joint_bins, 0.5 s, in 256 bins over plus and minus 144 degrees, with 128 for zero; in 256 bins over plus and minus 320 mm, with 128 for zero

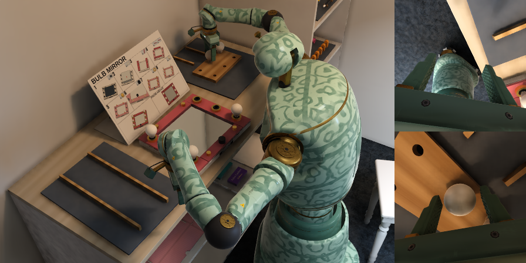R joints 118 73 -106 70 -117 104 -74, 524 -582 840, 0 1 -100, 61 -79 -1, 59. L joints 120 73 -87 127 146 -124 -52, 425 314 930, 1 0 -100, 49 -87 1, 72. Torso joints 174. Base. Camera 97 1177 2029, 21 -70 -68, -97 -24 -5

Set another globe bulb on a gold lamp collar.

128 128 128 128 128 128 128 45 128 128 128 128 128 128 128 167 128 128 128 128
